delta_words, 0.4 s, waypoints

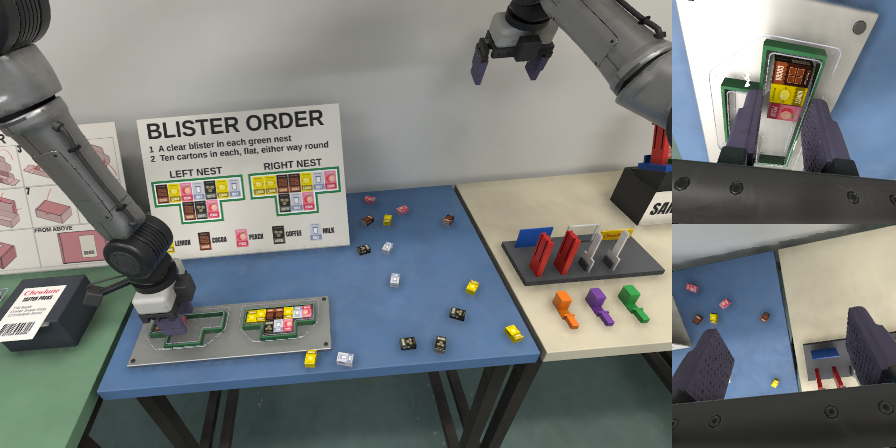R 302 252 743, -2 93 37, 100 0 6, 94. L -315 543 427, 0 100 0, -5 0 100, 35. Base. Camera 576, -4 63 78, 100 6 0

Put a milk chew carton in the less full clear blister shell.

L right 148 up 17 away 34 cw 6 B500500500
